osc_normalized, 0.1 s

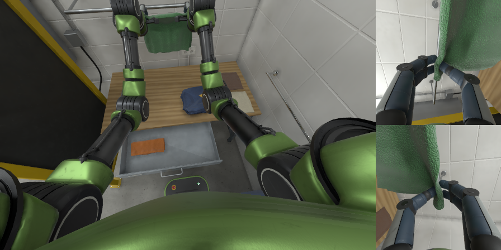R 882 -116 1452, 98 10 -18, 18 0 98, 2, tips 0 -8 143, 12 9 146, -12 11 146. L 882 98 1451, 98 -11 -18, -18 1 -98, 0, tips 0 8 143, 12 -10 146, -12 -10 145. Base. Head -8 62. Camera 105 -8 1749, 46 -6 -89, -14 -99 0

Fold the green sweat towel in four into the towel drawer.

[-0.012, 0.000, 0.008, 0.000, 0.000, 0.000, 1.00, 0.000, 0.000, 0.000, 0.000, 0.000, 0.000, 0.000, 0.000, 0.000, -0.012, 0.000, 0.008, 0.000, 0.000, 0.000, 1.00, 0.000, 0.000, 0.000, 0.000, 0.000, 0.000, 0.000, 0.000, 0.000, 0.000, 0.000, 0.000, 0.000, 0.000]
